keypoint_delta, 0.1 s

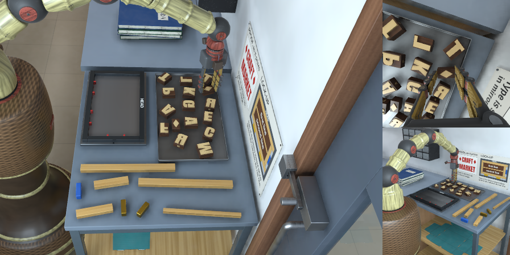R 174 1150 1173, 0 100 0, 92 0 40, 49. Base. Camera 1197, 7 77 64, 100 -9 0

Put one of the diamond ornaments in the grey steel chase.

R490463500507500504491500496 B500500500
